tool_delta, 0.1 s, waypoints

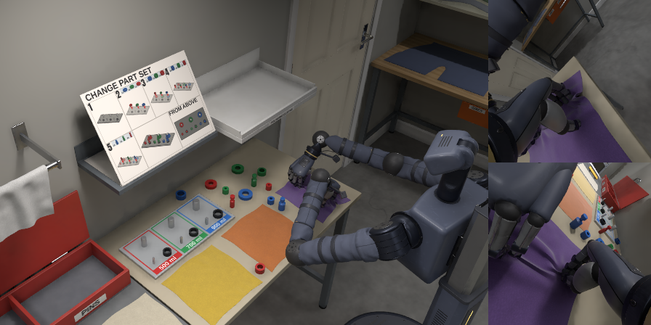R 292 1417 1661, -10 99 7, -67 -1 -74, 0, tips 16 31 123, 21 43 123, 5 43 124, -12 47 121, -28 49 109. L 405 1416 1568, -8 99 10, -67 2 -74, 43, tips 15 -15 125, 21 -74 126, 4 -72 125, -12 -72 122, -28 -75 109. Base. Camera 1431, 3 62 79, 100 -4 0

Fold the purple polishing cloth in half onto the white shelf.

R500501502500500500500t505537482i497482490m500492495r500500500l501500500 L499498501500500500487t500493500i500508500m500506500r500507500l500506500
